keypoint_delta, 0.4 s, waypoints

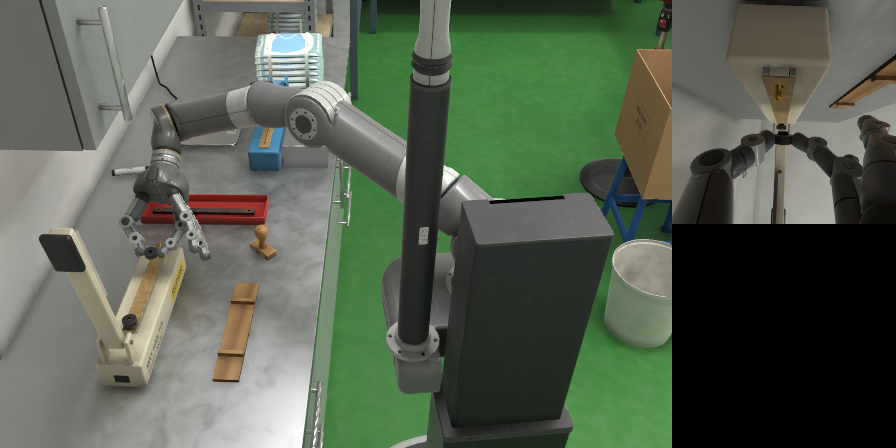R -391 950 1100, -7 53 -85, 100 0 -9, 20, tips 0 -24 175, 30 101 174, 0 19 177, -30 95 176. Base. Camera 1980, -1 63 77, 100 2 0

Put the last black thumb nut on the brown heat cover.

R493544494517475484489475487t500504499i500500500m500493498r500500500 B500500500
